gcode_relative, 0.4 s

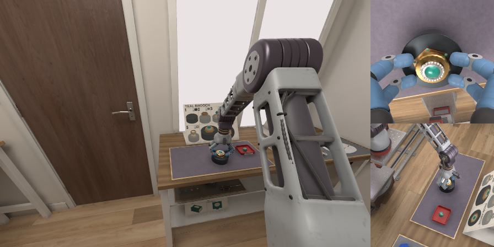R 880 -127 849, 0 0 -100, -22 -98 0, 48, tips 18 -32 130, 18 32 131, -18 32 131, -18 -32 131. Camera 329 175 1332, 89 -14 -43, -16 -99 0

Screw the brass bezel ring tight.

G91 G1 X0.1 Y0.4 Z-0.1 A0.3 B-0.3 C47.7 S48.0
